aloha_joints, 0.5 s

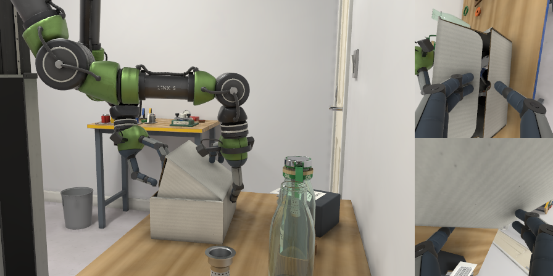R joints -19 20 68 1 -82 -105, 528 31 112, -29 57 -77, -50 60 63, 102, tips 0 -59 146, 12 62 146, -12 58 147. L joints -44 -22 111 3 -73 34, 369 -5 121, 74 -27 -61, -64 -4 -76, 36, tips 0 27 145, 12 -26 147, -12 -25 147. Torso joints 776. Base. Camera 736 -912 362, -26 95 -16, 97 26 0
[-0.772, -0.390, 1.937, 0.058, -1.269, 0.596, 0.28, 0.000, 0.027, 0.145, 0.012, -0.026, 0.147, -0.012, -0.025, 0.147, -0.337, 0.348, 1.188, 0.016, -1.423, -1.836, 0.81, 0.000, -0.059, 0.146, 0.012, 0.062, 0.146, -0.012, 0.058, 0.147, 0.776, 0.000, 0.000, 0.000]

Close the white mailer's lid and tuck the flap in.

[-0.785, -0.394, 1.917, 0.056, -1.246, 0.606, 0.30, 0.000, 0.027, 0.146, 0.012, -0.026, 0.147, -0.012, -0.030, 0.147, -0.358, 0.283, 1.256, -0.026, -1.347, -1.812, 0.72, 0.000, -0.052, 0.147, 0.012, 0.054, 0.148, -0.012, 0.053, 0.148, 0.776, 0.000, 0.000, 0.000]
